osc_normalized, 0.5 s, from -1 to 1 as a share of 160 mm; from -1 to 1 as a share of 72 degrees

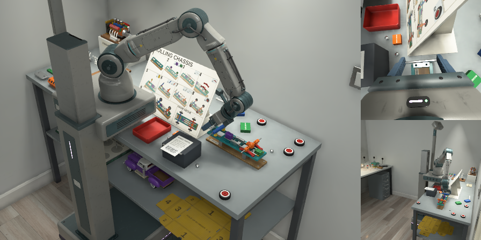R 269 -358 77, 2 64 -77, 100 -3 1, 83. Base. Camera -931 -1278 1134, 61 56 -57, 68 -74 0

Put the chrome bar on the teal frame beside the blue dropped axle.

[0.004, -0.008, -0.043, 0.000, 0.000, 0.007, -0.40, 0.000, 0.000, 0.000]
